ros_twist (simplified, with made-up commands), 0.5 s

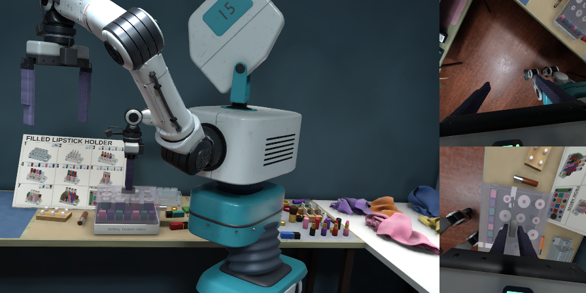R 570 -98 931, 1 0 -100, 74 -68 1, 28. L 307 398 1242, 0 0 -100, 0 -100 0, 128. Base. Camera -534 991 1390, 54 -82 -18, -82 -56 9

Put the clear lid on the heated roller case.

right_twist: {linear: {x: -0.119, y: -0.021, z: 0.141}, angular: {x: -0.01, y: 0.00, z: 0.00}}
right_gripper: {position: 0.068}
left_twist: {linear: {x: 0.000, y: 0.000, z: 0.000}, angular: {x: 0.00, y: 0.00, z: 0.00}}
left_gripper: {position: 0.128}
cmd_vel: {linear: {x: 0.000, y: 0.000}, angular: {z: 0.000}}
